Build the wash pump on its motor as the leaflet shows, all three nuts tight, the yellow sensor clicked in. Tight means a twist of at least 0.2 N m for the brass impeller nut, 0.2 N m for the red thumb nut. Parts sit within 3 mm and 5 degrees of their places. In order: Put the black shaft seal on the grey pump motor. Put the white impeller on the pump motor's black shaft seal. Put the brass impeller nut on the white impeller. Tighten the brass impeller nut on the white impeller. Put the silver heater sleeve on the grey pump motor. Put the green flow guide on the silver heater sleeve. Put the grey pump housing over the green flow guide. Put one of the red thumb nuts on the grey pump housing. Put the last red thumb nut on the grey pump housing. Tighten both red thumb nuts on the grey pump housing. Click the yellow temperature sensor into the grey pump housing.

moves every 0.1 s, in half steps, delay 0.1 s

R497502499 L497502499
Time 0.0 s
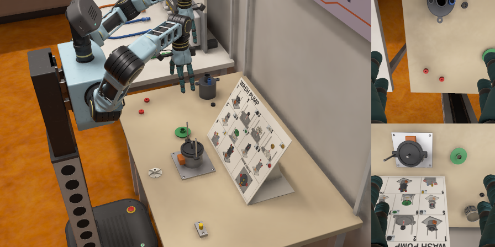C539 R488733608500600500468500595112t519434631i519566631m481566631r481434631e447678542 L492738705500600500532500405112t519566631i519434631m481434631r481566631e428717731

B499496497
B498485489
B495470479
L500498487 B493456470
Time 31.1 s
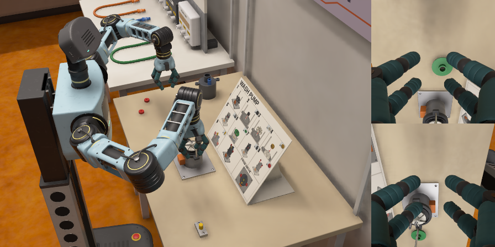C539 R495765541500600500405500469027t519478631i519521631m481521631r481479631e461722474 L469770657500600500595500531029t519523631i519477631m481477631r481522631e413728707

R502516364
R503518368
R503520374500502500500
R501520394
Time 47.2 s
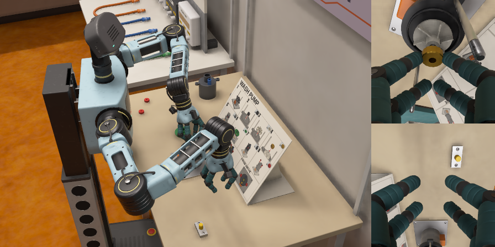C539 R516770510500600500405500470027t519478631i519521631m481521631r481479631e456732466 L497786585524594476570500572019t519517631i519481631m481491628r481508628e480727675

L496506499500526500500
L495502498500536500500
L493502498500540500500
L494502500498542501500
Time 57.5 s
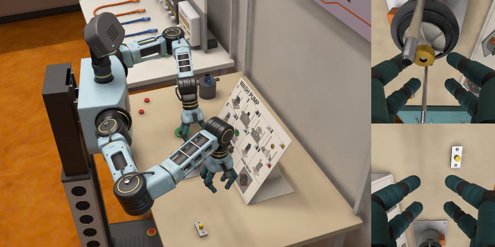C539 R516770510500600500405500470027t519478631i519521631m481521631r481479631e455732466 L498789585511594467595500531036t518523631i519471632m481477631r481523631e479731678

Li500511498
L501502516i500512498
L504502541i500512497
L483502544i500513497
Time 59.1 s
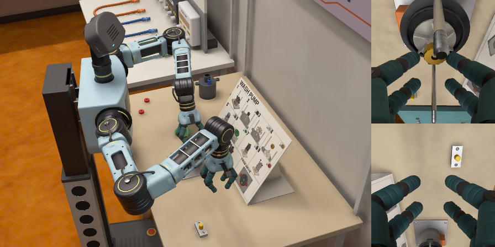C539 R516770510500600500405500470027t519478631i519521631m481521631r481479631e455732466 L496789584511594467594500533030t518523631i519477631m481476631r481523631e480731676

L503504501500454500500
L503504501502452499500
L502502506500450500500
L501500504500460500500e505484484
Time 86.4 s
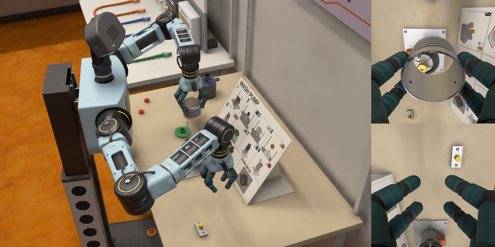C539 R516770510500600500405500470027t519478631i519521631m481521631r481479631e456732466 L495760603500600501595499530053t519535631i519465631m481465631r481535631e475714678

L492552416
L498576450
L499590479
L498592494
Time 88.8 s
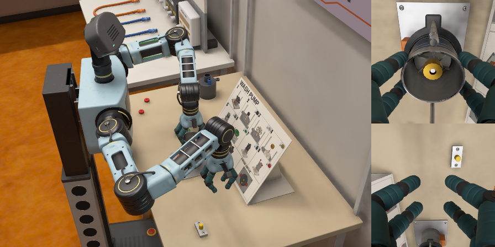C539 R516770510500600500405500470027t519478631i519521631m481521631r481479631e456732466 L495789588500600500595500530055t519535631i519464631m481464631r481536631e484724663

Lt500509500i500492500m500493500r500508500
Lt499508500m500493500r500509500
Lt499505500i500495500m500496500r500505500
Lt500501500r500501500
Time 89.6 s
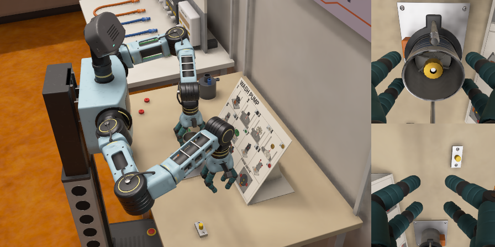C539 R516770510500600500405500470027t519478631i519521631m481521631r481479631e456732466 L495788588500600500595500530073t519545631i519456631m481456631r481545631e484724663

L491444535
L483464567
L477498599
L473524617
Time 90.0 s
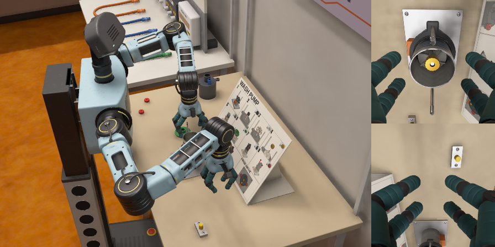C539 R516770509500600501405500470027t519478631i519521631m481521631r481479631e455732466 L494778593500600500595500530073t519545631i519456631m481456631r481544631e481720668

L471544624
L470556622
L472564620e427528601
L472572615
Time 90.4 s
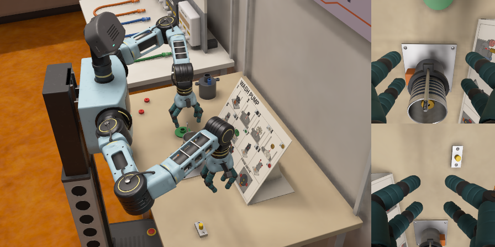C539 R516770510500600500405500470027t519478631i519521631m481521631r481479631e455732466 L489784613501600499595500530073t519545631i519456631m481456631r481544631e472723688

L474576608
L475576600
L480568583
L483554561
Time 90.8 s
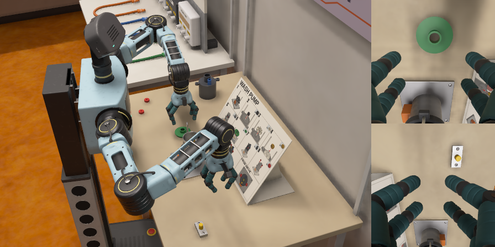C539 R516770510500600500405500470027t519478631i519521631m481521631r481479631e456732466 L485796632500600499595500530073t519544631i519456631m481456631r481544631e458729703

L489536536
L493518517
hold
hold
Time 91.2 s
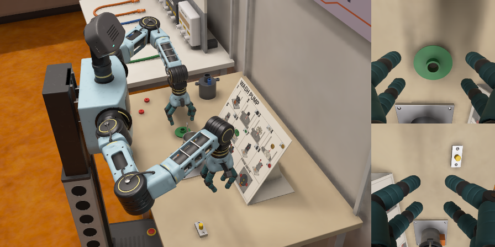C539 R516770510500600500405500470027t519478631i519521631m481521631r481479631e456732466 L483803640500600500595500530073t519544631i519456631m481456631r481544631e451733708

L498504501
hold
hold
L500514494
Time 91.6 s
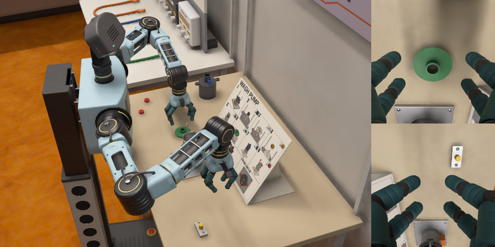C539 R516770510500600500405500470027t519478631i519521631m481521631r481479631e456732466 L483803640500600500595500530073t519544631i519456631m481456631r481544631e451733708

L502526487
L505544477
L507554472497500499500
L504554475
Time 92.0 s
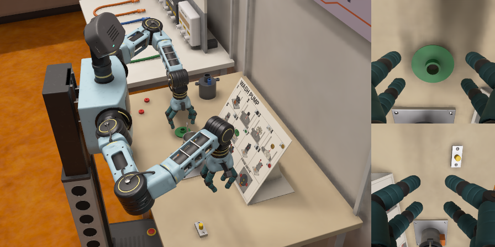C539 R516770510500600500405500470027t519478631i519521631m481521631r481479631e456732466 L484808638500600500595500530073t519544631i519456631m481456631r481544631e454734706

L501548485e521516482
L498540494e513508489
L499530498e508504493
L498520501e503504497
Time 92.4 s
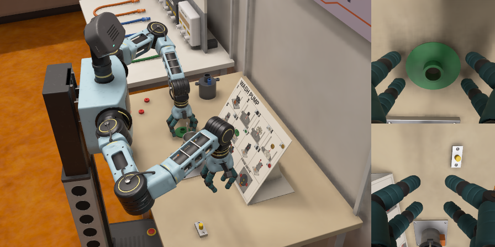C539 R516770510500600500405500470027t519478631i519521631m481521631r481479631e456732466 L485816635500600500595500531073t519544631i519456631m481456631r481544631e458737703

Le501502497
hold
hold
hold
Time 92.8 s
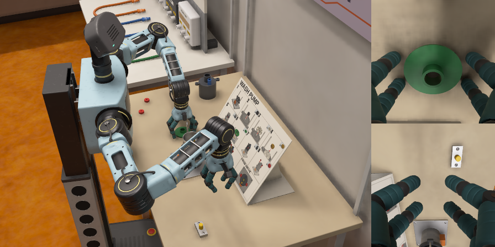C539 R516770510500600500405500470027t519478631i519521631m481521631r481479631e456732466 L485817635500600499595500530073t519544631i519456631m481456631r481544631e459738703

Lt500494500i500505500m500505500r500495500
L498502501500502500500
Lt500494500m500505500r500495500
Lt500495500i500505500m500505500r500495500
Lt500495500i500505500m500505500r500495500
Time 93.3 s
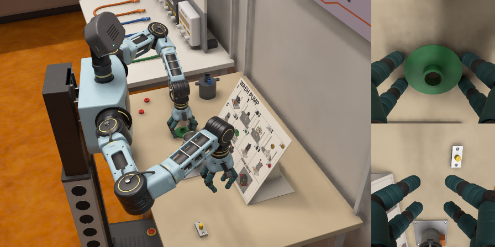C539 R516770510500600500405500470027t519478631i519521631m481521631r481479631e456732466 L485817635500600499595500530063t519539631i519460631m481460631r481540631e459738703

Lt500495500i500505500m500505500r500495500
Lt499500500i500505500m500499500r500495500
Lt500499500i500502500m500502500r500498500
Lt500495499i500507499m500508499r500493499
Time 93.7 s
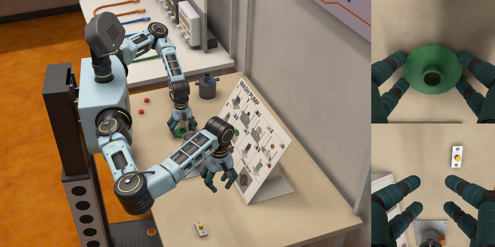C539 R516770510500600500405500470027t519478631i519521631m481521631r481479631e456732466 L485817635500600499595500530057t519536631i519462631m481462631r481536631e459738703

L498500501t500491499i500513498m500514498r500488498
L498490501t500490499i500515498m500516498r500486498
L498478501500498500500m500515498
L498462501i500513498
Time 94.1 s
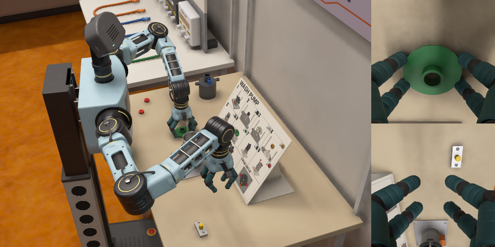C539 R516770510500600500405500470027t519478631i519521631m481521631r481479631e456732466 L485817635500600499596500530055t519535631i519464631m481464631r481535631e459738703

L498452501
L498452501
L497464499
L497478499
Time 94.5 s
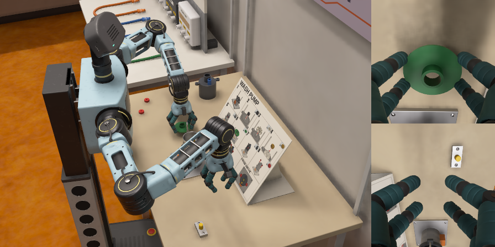C539 R516770510500600500405500470027t519478631i519521631m481521631r481479631e456732466 L485810635500600499595500531054t519534631i519464631m481464631r481535631e457735704

L498492501
hold
hold
hold
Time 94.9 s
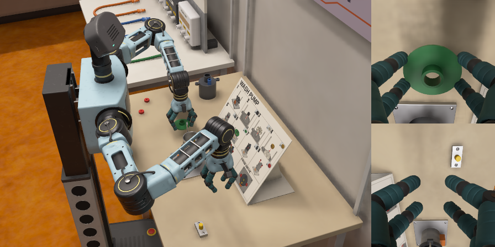C539 R516770510500600500405500470027t519478631i519521631m481521631r481479631e456732466 L485807635500600499595500530054t519534631i519464631m481464631r481535631e457734704

L501484496
L504462488
L511430477
L516406467
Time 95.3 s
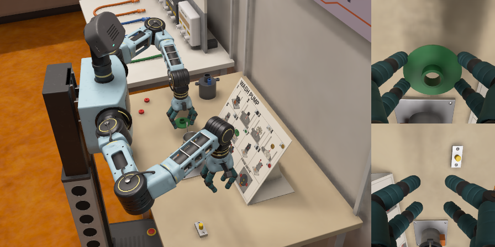C539 R516770510500600500405500470027t519478631i519521631m481521631r481479631e456732466 L485803634500600499595500531054t519534631i519464631m481464631r481535631e457733704

L520388455
L521382444502500499500e541440454
L523386431e547434441
L520394417e553438427
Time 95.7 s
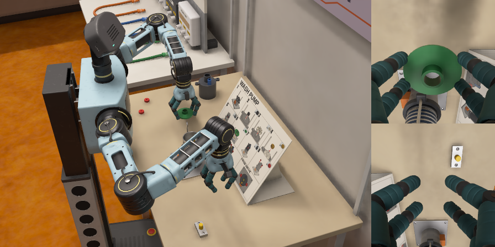C539 R516770510500600500405500470027t519478631i519521631m481521631r481479631e456732466 L489784626500600500595500531054t519534631i519464631m481464631r481535631e462725699

L520410400
L520432385
L518466373
L514500370
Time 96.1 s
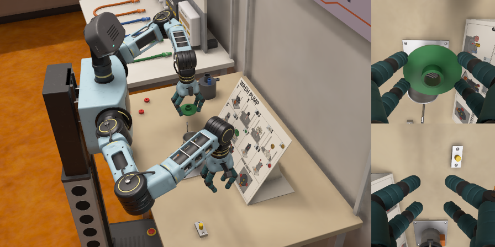C539 R516770510500600500405500470027t519478631i519521631m481521631r481479631e456732466 L493769609500600501595500531054t519534631i519464631m481464631r481535631e472716685

L507536385
L502560408
L498566446
L498556475
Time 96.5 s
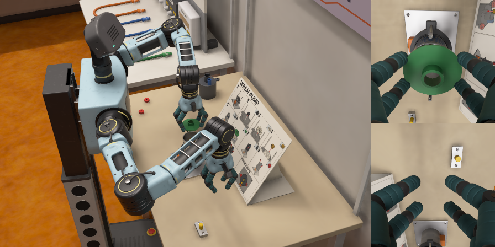C539 R516770509500600500405500470027t519478631i519521631m481521631r481479631e456732466 L495774590500600501595500531054t519534631i519464631m481464631r481535631e481715666

L498536494
L498518501
hold
hold
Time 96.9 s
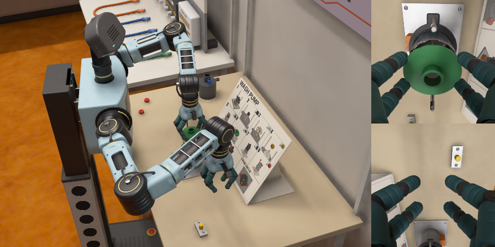C539 R516770510500600500405500470027t519478631i519521631m481521631r481479631e456732466 L495780588500600501595500531054t519534631i519464631m481464631r481535631e482718663

hold
L499510503
L497516503
L497522503
L498522501
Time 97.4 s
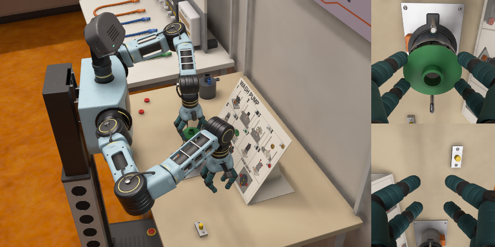C539 R516770510500600500405500470027t519478631i519521631m481521631r481479631e456732466 L495781588500600500595500531054t519534631i519464631m481464631r481535631e483719663

L498520501
L498518501
hold
hold
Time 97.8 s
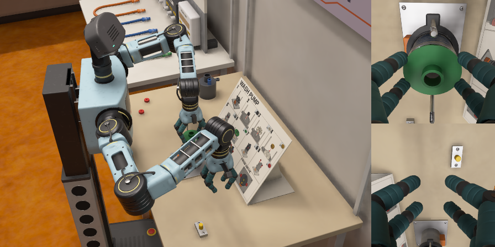C539 R516770510500600500405500470027t519478631i519521631m481521631r481479631e456732466 L495784588500600500595500531054t519534631i519464631m481464631r481535631e483720663

hold
Lt500494499i500510499m500511499r500491499
Lt500498500i500503500m500504500r500497500
Lt500501500i500499500m500499500r500501500
Lt500503500i500497500m500497500r500503500
Lt500505500i500495500m500495500r500505500
Lt500508500i500493500m500493500r500507500
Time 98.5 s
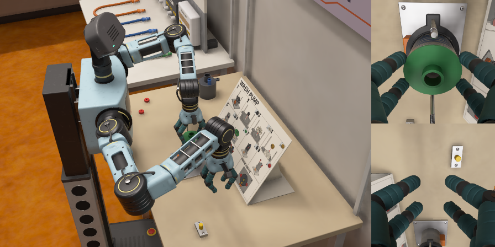C539 R516770510500600500405500470027t519478631i519521631m481521631r481479631e456732466 L495785588500600500595499531059t519537631i519462631m481462631r481537631e483721663

Lt499506500i500495500m500496500
Lt499503500i500498500r500503500
L499500503
L499486503
L497468503t500505500i500494500m500494500r500506500
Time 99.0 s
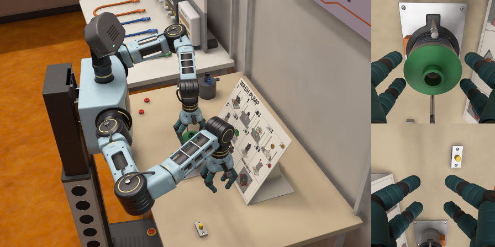C539 R516770510500600500405500470027t519478631i519521631m481521631r481479631e456732466 L495785588500600500595500531070t518544631i519457631m481457631r481543631e483721663

L493454511500506500500t500508500i500492500m500492500r500508500
L490450525500512500500
L484460556500524500500t500503500
L478474588500534500500
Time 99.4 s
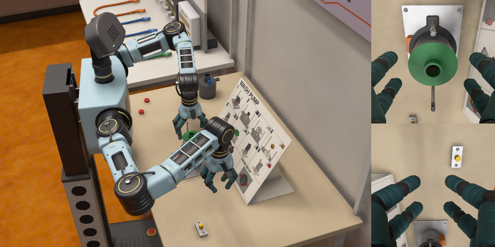C539 R516770510500600500405500470027t519478631i519521631m481521631r481479631e456732466 L494778589501600500596499528083t518550631i519451631m481451631r481549631e482718665

L480490613500540500500
L484498626500544500500
L492506630503546501500e435514611
L498510630503546501500
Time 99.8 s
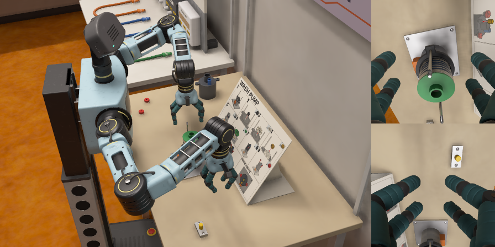C539 R516770510500600500405500470027t519478631i519521631m481521631r481479631e456732466 L491775606501600499600499507085t518551631i519449631m481449631r481550631e475719681

L505514630503546501500
L511514630503546501500
L517516629503546501500
L525518627502546499500
